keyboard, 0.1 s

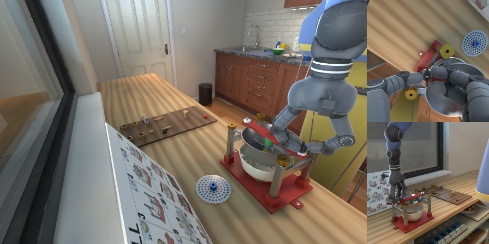R 270 282 337, 0 100 0, -86 0 51, 13, tips 0 -21 158, 15 15 160, -15 16 160. Base. Camera 455, -3 49 87, 100 6 0

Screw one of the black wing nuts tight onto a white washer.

> x3 index 0 -2 0 middle 0 -1 0
